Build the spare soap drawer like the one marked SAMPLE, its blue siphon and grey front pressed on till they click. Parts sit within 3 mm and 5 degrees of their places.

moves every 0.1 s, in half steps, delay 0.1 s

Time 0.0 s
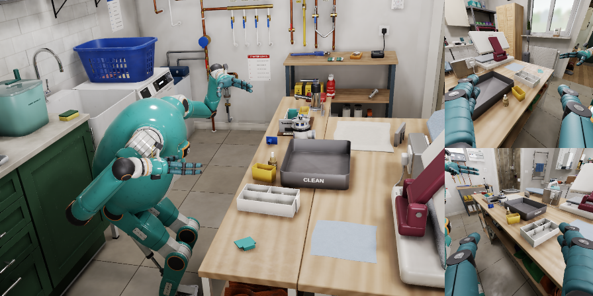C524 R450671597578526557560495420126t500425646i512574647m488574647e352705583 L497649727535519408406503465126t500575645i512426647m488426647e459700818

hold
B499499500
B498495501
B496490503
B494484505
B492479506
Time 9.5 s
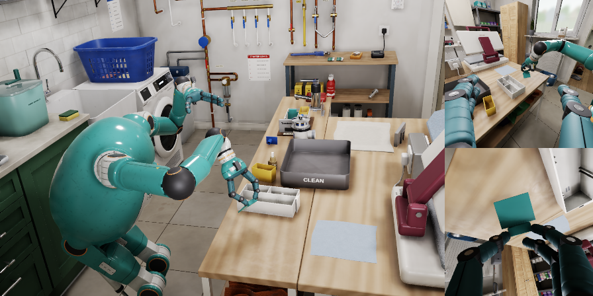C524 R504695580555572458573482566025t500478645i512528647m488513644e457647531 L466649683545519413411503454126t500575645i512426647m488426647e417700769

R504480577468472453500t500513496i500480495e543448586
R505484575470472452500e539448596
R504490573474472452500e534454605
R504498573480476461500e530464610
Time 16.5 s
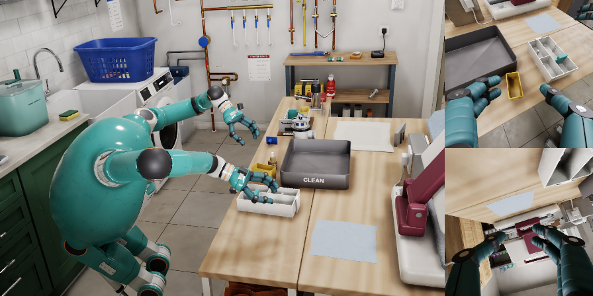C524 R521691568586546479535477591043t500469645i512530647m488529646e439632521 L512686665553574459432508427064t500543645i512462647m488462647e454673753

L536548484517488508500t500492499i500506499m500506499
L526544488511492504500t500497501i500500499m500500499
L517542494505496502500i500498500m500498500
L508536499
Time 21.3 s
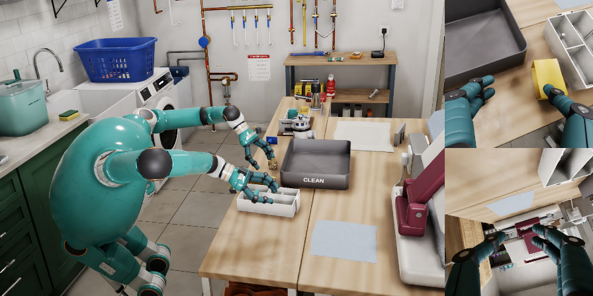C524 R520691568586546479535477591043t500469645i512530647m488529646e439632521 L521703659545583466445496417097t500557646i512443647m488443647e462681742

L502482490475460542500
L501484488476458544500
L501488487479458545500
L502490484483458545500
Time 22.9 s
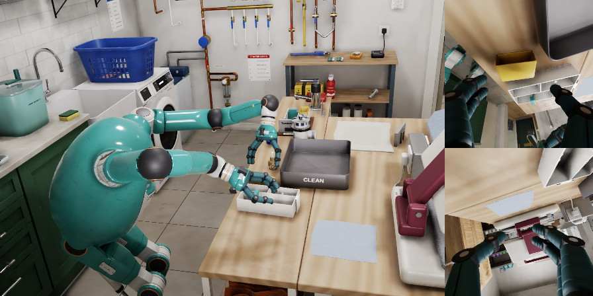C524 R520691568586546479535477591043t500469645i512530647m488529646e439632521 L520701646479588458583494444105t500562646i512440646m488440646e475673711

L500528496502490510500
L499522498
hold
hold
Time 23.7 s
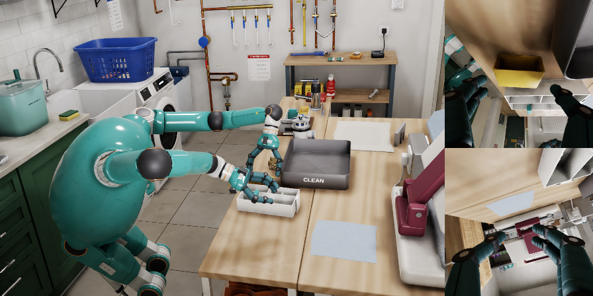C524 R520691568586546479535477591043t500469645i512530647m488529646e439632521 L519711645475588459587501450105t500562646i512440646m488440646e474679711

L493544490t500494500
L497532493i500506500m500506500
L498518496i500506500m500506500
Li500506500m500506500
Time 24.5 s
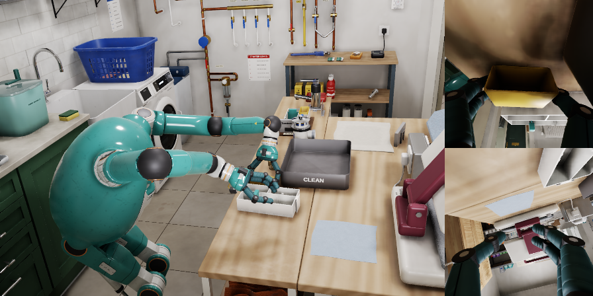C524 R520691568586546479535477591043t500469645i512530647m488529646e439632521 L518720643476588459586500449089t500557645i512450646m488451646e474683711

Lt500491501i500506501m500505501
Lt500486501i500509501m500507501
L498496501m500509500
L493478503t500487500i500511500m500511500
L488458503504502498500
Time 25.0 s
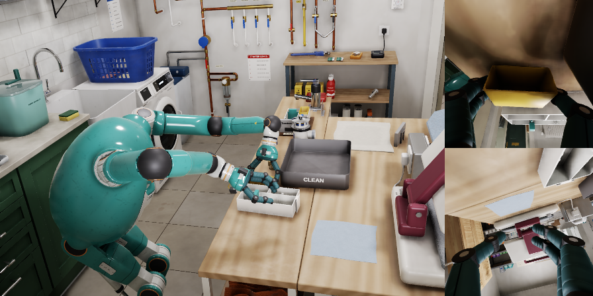C524 R521692568586546479535477591043t500469645i512530647m488529646e439632521 L517718643476588459586500449087t500554646i512450647m488451647e474682712

L486450502517510490500i500512499
L485456500532518479500
L485464500540524471500e511434482
L485470500542528468500e507424486
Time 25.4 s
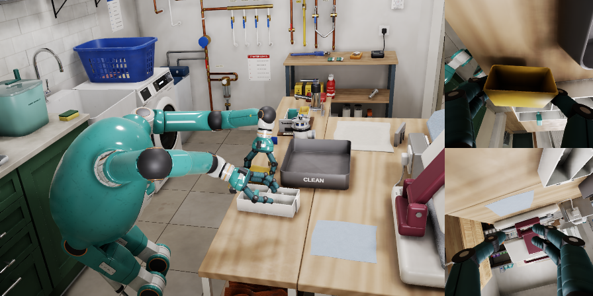C524 R521691568586546479535477591043t500469645i512530647m488529646e439632521 L515709644485597480580500439087t500554645i512451646m488451647e476672710

L484472503541528464500e505424487
L482474504540526462500e499424492
L481478506537526459500e497436497
L478482510534528458500e494438501
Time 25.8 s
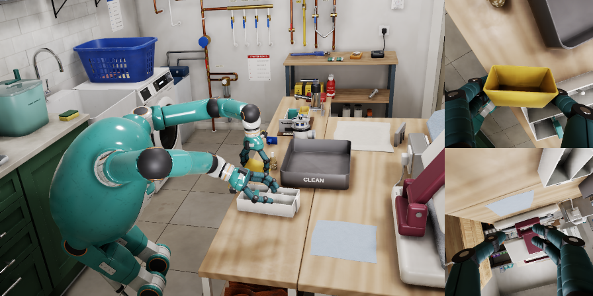C524 R521691568586546479535477591043t500469645i512530647m488529646e439632521 L512703645513599510565499424086t500554645i512451646m488451647e476656708

L475490513534528458500e492448506
L477492517530526456500e494462505
L475504518528526455500e493466503
L480512520525526454500e492464497
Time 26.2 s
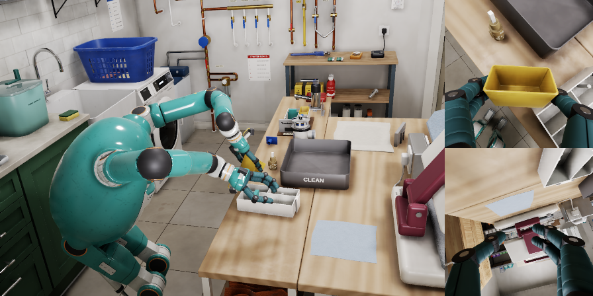C524 R520691568586546479535477591043t500469645i512530647m488529646e439632521 L508702649548584526548499412086t500554645i512451646m488451647e474647709

L488522517522526453500e496480491
L494528511521526453500e502504486
L502528505516522458500e505510482
L508530503512518464500e503496472
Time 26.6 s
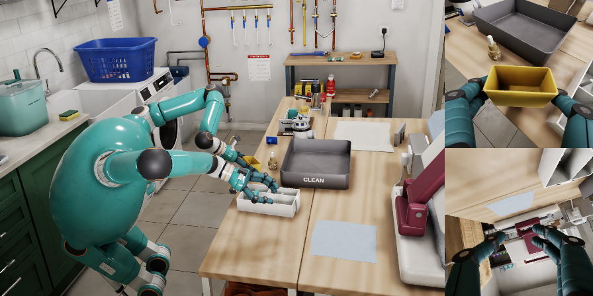C524 R520691568586546479535477591043t500469645i512530647m488529646e439632521 L507706652577559525531500405086t500554645i512451646m488451647e474645706

L512530497507512477500e500488467
L515528495e499490468
L512518497501500497500e500492485
hold
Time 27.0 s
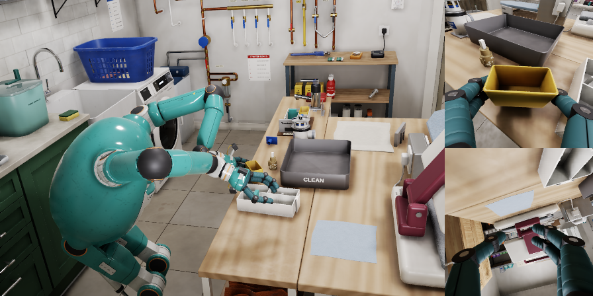C524 R521691568586546479535477591043t500469645i512530647m488529646e439632521 L510712651585549522525500403087t500554645i512451646m488451647e474643700

hold
hold
L500516500499500503500
L500532500500500504500
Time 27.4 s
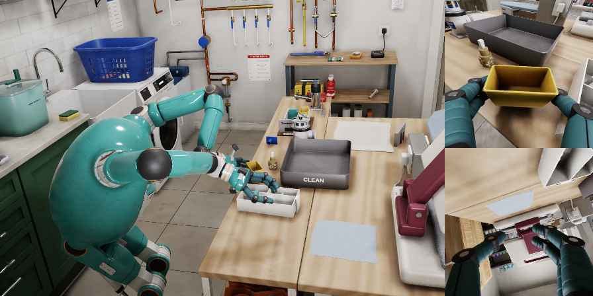C524 R520691568586546479535477591043t500469645i512530647m488529646e439633520 L510713651584549522525500403087t500554645i512451646m488451647e474644700

L499534498502500504500
L499526498
L498514501
hold
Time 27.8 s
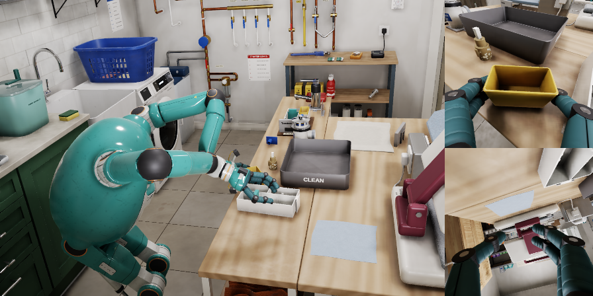C524 R520691568586546479535477591043t500469645i512530647m488529646e439633520 L510718651583550522525501403087t500554645i512451646m488451647e475648699

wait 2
Lt500494500i500506500m500505500
Lt500499500i500500501m500500501
Lt500501500i500498500m500498500
Lt500502500i500497500m500497500
Lt500504500i500497500m500497500
Lt500508500i500492500m500492500
Lt500505500i500492500m500492500
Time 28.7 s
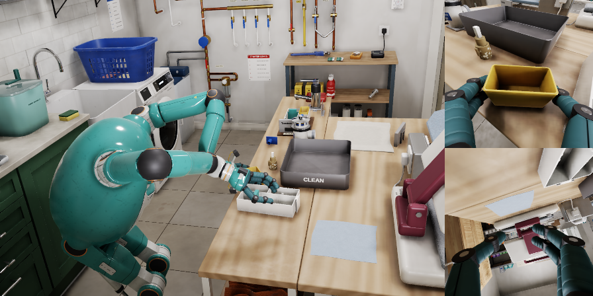C524 R520691568586546479535477591043t500469645i512530647m488529646e439633520 L509719651583551522525501403096t500559645i512446647m488446647e475648699

hold
hold
Lt500499500
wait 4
L504488500499504518500t500502501i500498500m500498500
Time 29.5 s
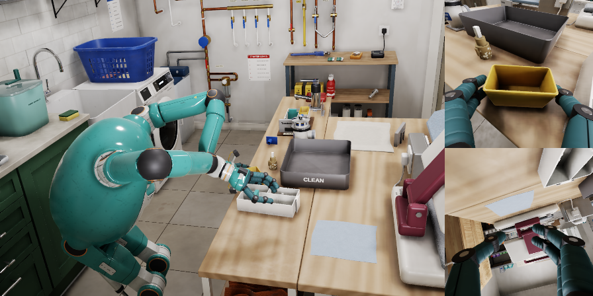C524 R520691568586546479535477591043t500469645i512530647m488529646e439633520 L509718651583551522525501403104t500561645i512440647m488440647e475648699

L509474500499506536500
L509466500497508543500t500501500
L508470499497510543500t500494500i500504500m500503500
L508476499498510534500t500487500i500512500m500511500e487474534
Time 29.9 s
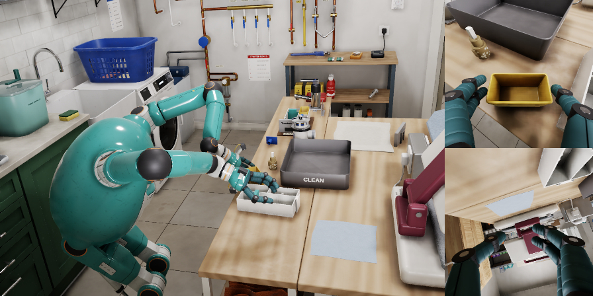C524 R520691568586546479535477591043t500469645i512530647m488529646e439633520 L511713651567572518519506402105t500561646i512439647m488439647e472640709

L506480499497506523500t500488500e490480522
Li500512500m500511500e495490509
Lt500501500i500499500m500499500
L500500500500500500500t500503500i500501500m500502500
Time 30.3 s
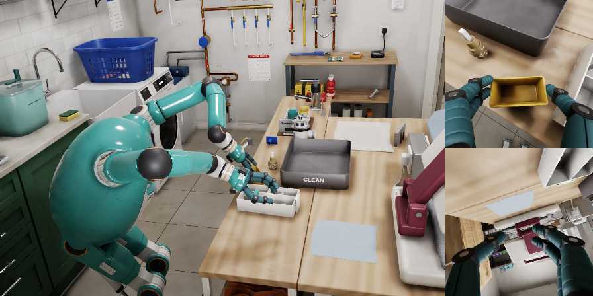C524 R520692568586546479535477591043t500469645i512530647m488529646e439632521 L511711651559579515516507401087t500553646i512451647m488447647e471638712

Lt500497501i500503500m500505500
Lt500491501i500510500m500512500
Lt500489500i500510500
Lt500488500i500509500m500513500
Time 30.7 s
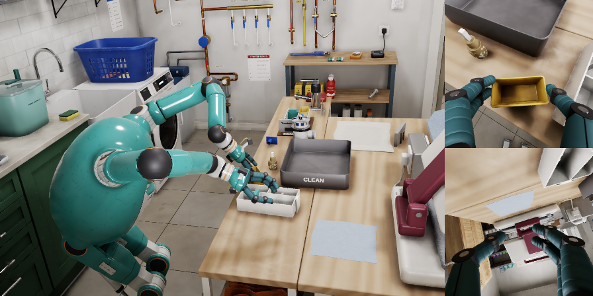C524 R520691568586546479535477591043t500469645i512530647m488529646e439632521 L511711651559579515516507401084t500553646i512456647m488449647e471638712

Li500506500m500513500
L500496500t500488500m500516500
L499478498i500500499
L500456496500504500500i500503500m500515500
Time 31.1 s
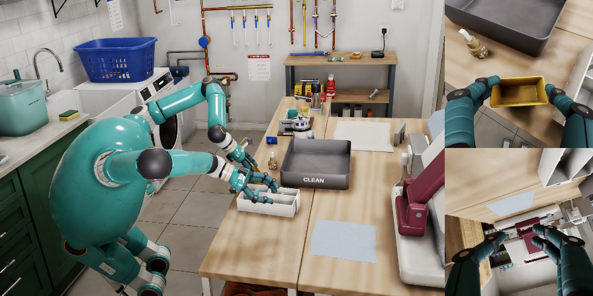C524 R521691568586546479535477591043t500469645i512530647m488529646e439632521 L511709651559579515516507401080t500552646i512461647m488448647e471637712

L500448489500524500500
L498452486500544500500
L500462485500554500500
L501470482499560498500e476488555
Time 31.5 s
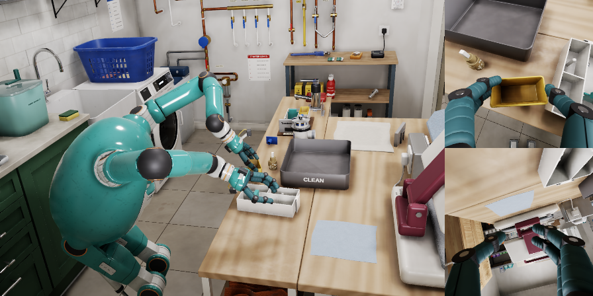C524 R520691568586546479535477591043t500469645i512530647m488529646e439632521 L511699648561579499489507401079t500552646i512464647m488448647e467633720

L500476480499562498500
L500478480500562500500
L502482479500562500500
L503482477499562498500
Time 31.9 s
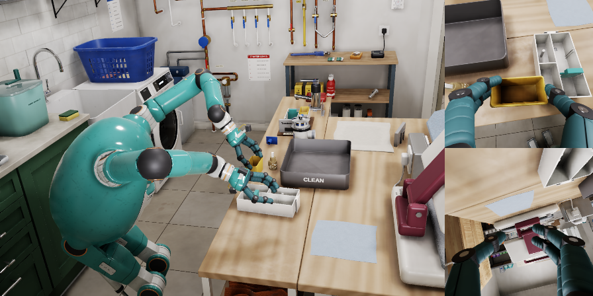C524 R520691568586546479535477591043t500469645i512530647m488529646e439632521 L511695643554579472446507416078t500551646i512464647m488448647e463633731

L502482475499562498500
L502484475500562500500e496510515
L503486472500562500500e502512505
L503488472499562498500
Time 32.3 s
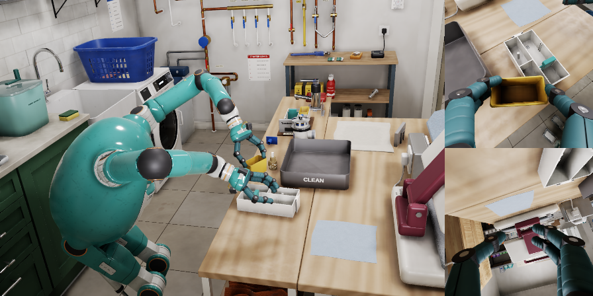C524 R520691568586546479535477591043t500469645i512530647m488529646e439632521 L511691636533579449412507454078t500551646i512464647m488448647e462635734

L503490472499562498500
L502490471499562498500
L501490469499562498500
L501492469499562498500
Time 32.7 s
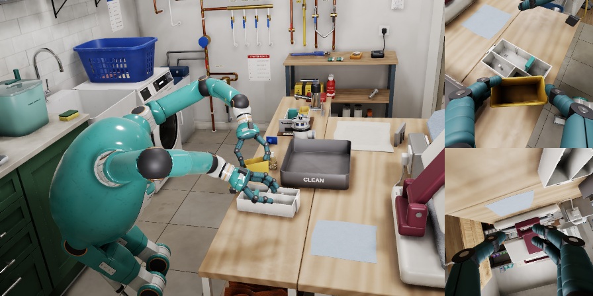C524 R520691568586546479535477591043t500469645i512530647m488529646e439632521 L511689630511579440401507492078t500551646i512464647m488448647e467644730

L501496469499562498500
L503498468499560498500
L503506468499554498500
L502514471500544500500
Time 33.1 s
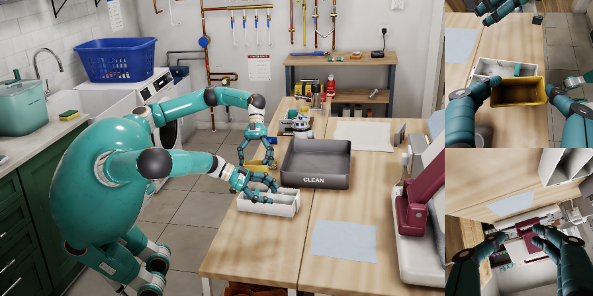C524 R521691568586546479535477591043t500469645i512530647m488529646e439632521 L511689623484579440406507534078t500551646i512464647m488448647e473652716

L500524480502526499500
L500530491e505508482
L502522499
L500506500499500498500
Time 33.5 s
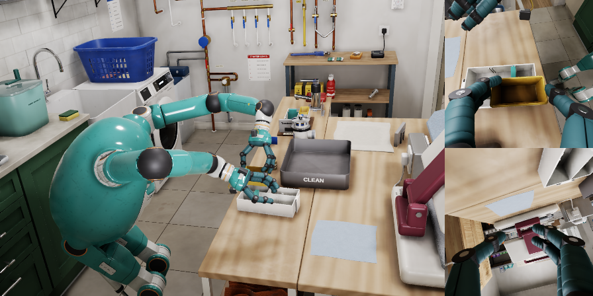C524 R520691568586546479535477591043t500469645i512530647m488529646e439632521 L511694621477579443411507545078t500551646i512464647m488448647e475654710

L500500500
hold
L500502500
L499516503
L499532503503500501500
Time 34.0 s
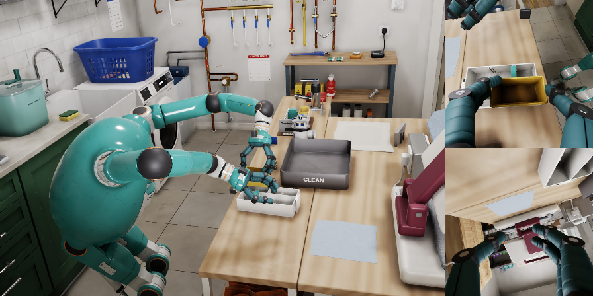C524 R520691568586546479535477591043t500469645i512530647m488529646e439632521 L511695621478579443411508545078t500551646i512464647m488448647e475655711

L499542503
L500542500
L500542500502500499500
L500542500
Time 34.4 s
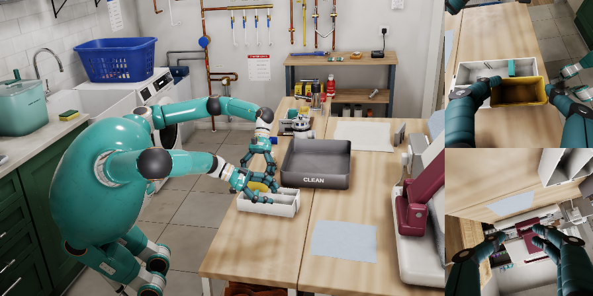C524 R520691568586546479535477591043t500469645i512530647m488529646e439632521 L511704621477580444411506546078t500551646i512464647m488448647e475659711

L500536500
L500530500
L500516500
hold
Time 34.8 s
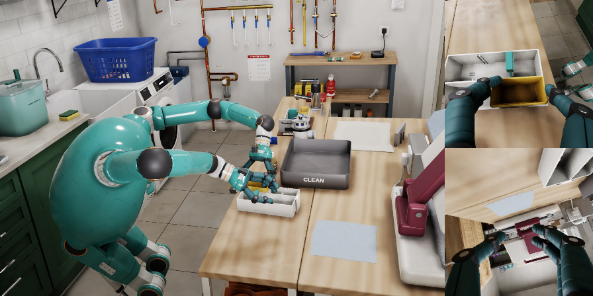C524 R520691568586546479535477591043t500469645i512530647m488529646e439632521 L511711621477580444411506546078t500551646i512464647m488448647e476663711

hold
hold
hold
Lt500492500m500511500
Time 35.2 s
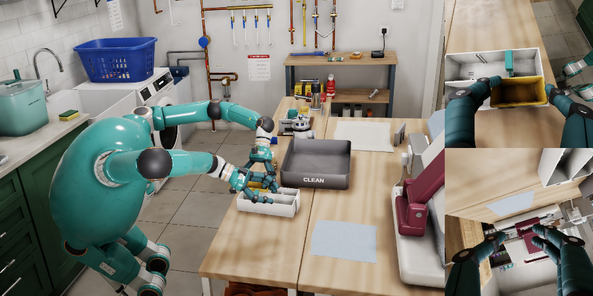C524 R520691568586546479535477591043t500469645i512530647m488529646e439632521 L511711621477580445411506546081t500553646i512464647m488446647e476663711

Lt500498500m500503500
Lt500501500i500499500m500499500
Lt500502500i500497500m500498500
Lt500504500i500496500m500497500
Lt500504500i500494500m500496500
Lt500506500i500483500m500493500
Lt500502500i500484500m500496500
Lm500501500
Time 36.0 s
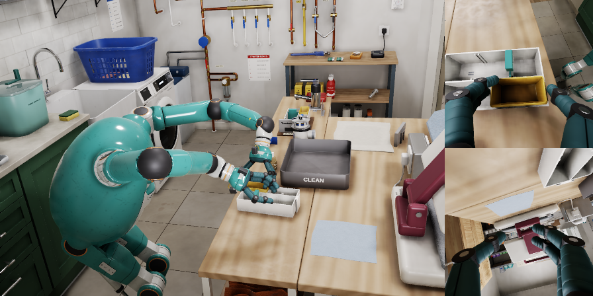C524 R520691568586546479535477591043t500469645i512530647m488529646e439632521 L511711621477580445411506546094t500558646i512453647m488441647e476663711

Lm500504500
Lm500504500
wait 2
L500498500
L500484500
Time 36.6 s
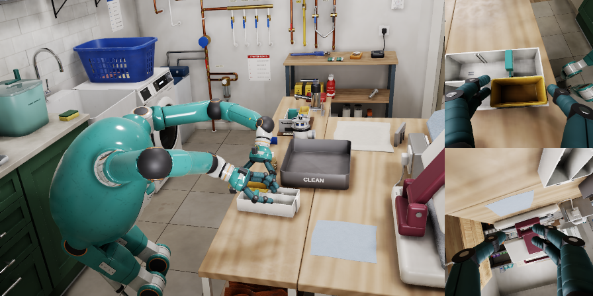C524 R520691568586546479535477591043t500469645i512530647m488529646e439632521 L511711621477580445411506546095t500557646i512445647m488444647e476663711

L500464500
L500448500
L500438500e498464496
L500442500e497464497
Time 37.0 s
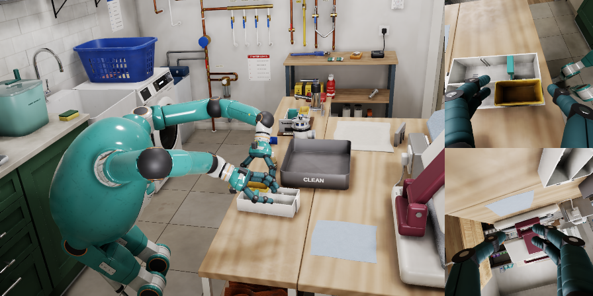C524 R520691568586546479535477591043t500469645i512530647m488529646e439632521 L511702621477580444411506546095t500557646i512445647m488444647e475657711

L500448500e497470497
L500460500
L500468500
L500484500
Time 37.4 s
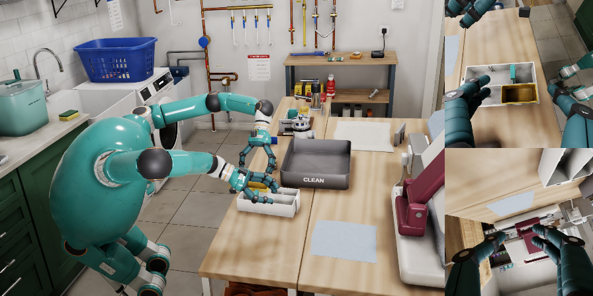C524 R520691568586546479535477591043t500469645i512530647m488529646e439632521 L511692621477580445411507545095t500557646i512445647m488444647e475652710

L500496500
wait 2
L500500500 B500501500
B501503499
B502505499
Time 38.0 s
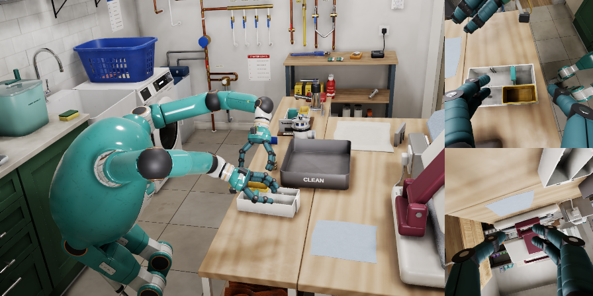C524 R520691568586546479535477591043t500469645i512530647m488529646e439632521 L511691621477580445411506546095t500557646i512445647m488444647e475652710

B503507498
B504510497
B505513496
B506516496
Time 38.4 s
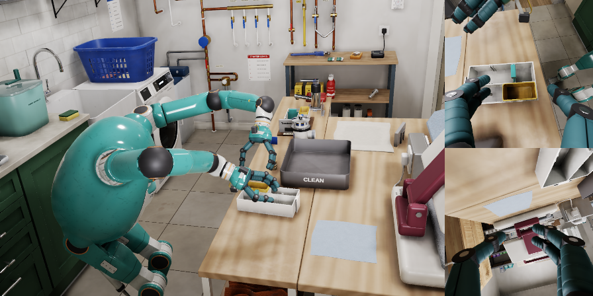C524 R521691571586546478535477591043t500469645i512530647m488529646e440632524 L512691624477580445412506546095t500557646i512445647m488444647e477652713

B507518495
B508520494
B508522494
B509524494
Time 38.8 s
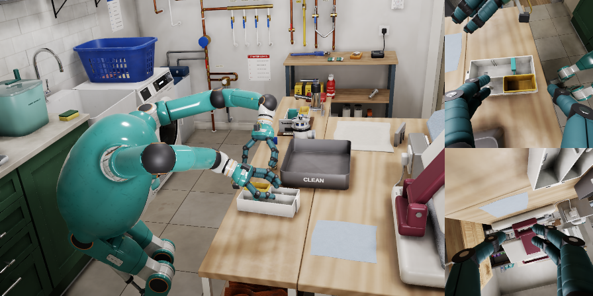C524 R524691576586546477537477590043t500469645i512530647m488529646e441632532 L515691629476580445412506548095t500557646i512445647m488444647e482652720

B510526493
B511529492
B512530491
B513532491
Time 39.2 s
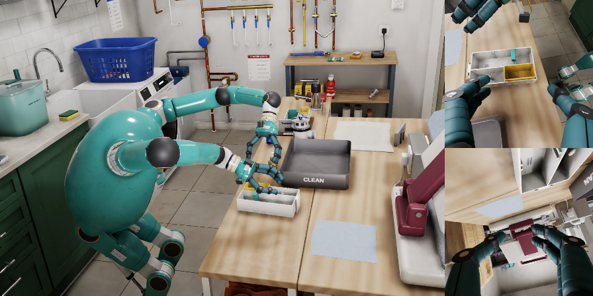C524 R527691585585546475539477589043t500469645i512530647m488529646e444632542 L519691638475580446413506550095t500557646i512445647m488444647e489652729

B513533491
B513535490
B514536490
B514537490
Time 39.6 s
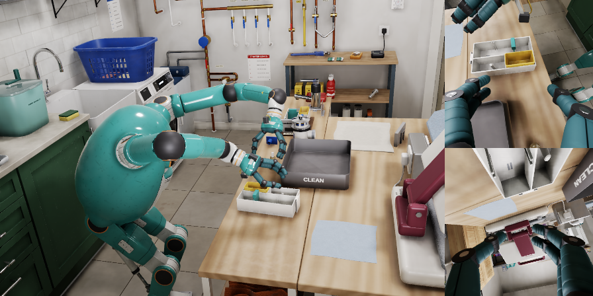C524 R531691595584546473541477588043t500469645i512530647m488529646e447632555 L525691648473580446415506552095t500557646i512445647m488444647e497652741

B515538490
B515539489
B515539489
B516540489
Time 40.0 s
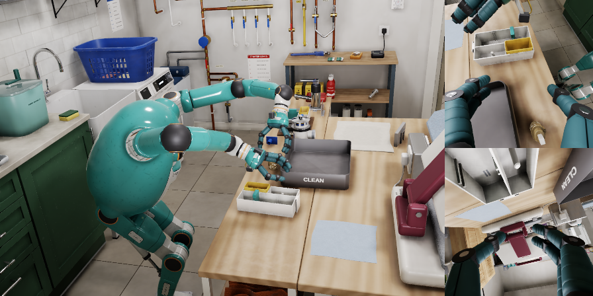C524 R537691606584546470544477587043t500469645i512530647m488529646e451632569 L532691660472580447417506555095t500557646i512445647m488444647e507652753

B516540489
B516540488
B515540488
B515540489
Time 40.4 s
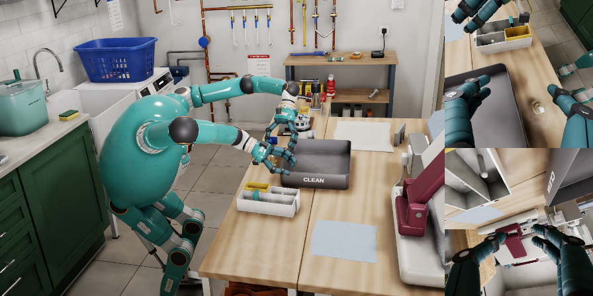C524 R542691618582546467547477585043t500469645i512530647m488529646e456632584 L540691671470580448418506558095t500557646i512445647m488444647e518652766

B515539489
B515539489
B515538490
B515537490
